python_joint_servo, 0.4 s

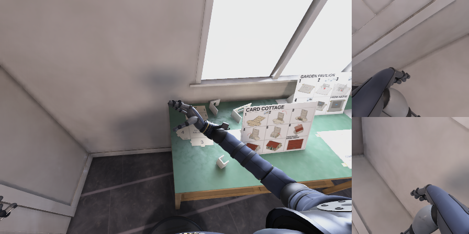R joints 13 33 -31 93 -17 35 131, 511 -71 342, -4 99 11, 92 -1 39, 96, tips 15 -12 123, 21 106 124, 4 106 125, -13 107 122, -28 104 102. L joints -39 1 53 115 117 -34 14, 300 490 293, 91 -41 7, -42 -89 18, 96, tips 15 12 123, 21 -106 124, 4 -106 125, -13 -107 122, -28 -104 102. Torso joints 866. Base. Head -10 49. Camera 127 -14 775, 65 -12 -75, -17 -98 0
right.servo_j([0.223, 0.574, -0.545, 1.627, -0.299, 0.617, 2.285])
right.gripper.move(0.096)
right.move_thumb(0.015, -0.012, 0.123)
right.move_index(0.021, 0.106, 0.124)
right.move_middle(0.004, 0.106, 0.125)
right.move_ring(-0.013, 0.107, 0.122)
right.move_little(-0.028, 0.104, 0.102)
left.servo_j([-0.686, 0.011, 0.920, 2.011, 2.034, -0.585, 0.243])
left.gripper.move(0.096)
left.move_thumb(0.015, 0.012, 0.123)
left.move_index(0.021, -0.106, 0.124)
left.move_middle(0.004, -0.106, 0.125)
left.move_ring(-0.013, -0.107, 0.122)
left.move_little(-0.028, -0.104, 0.102)
torso.move(0.866)
base.move(0.000, 0.000, 0.000)
head.move(-0.175, 0.850)

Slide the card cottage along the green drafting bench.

left.gripper.move(0.077)
left.move_index(0.016, -0.106, 0.124)
left.move_middle(0.005, -0.049, 0.098)
left.move_ring(-0.012, -0.055, 0.109)
left.move_little(-0.025, -0.067, 0.108)
head.move(-0.177, 0.850)
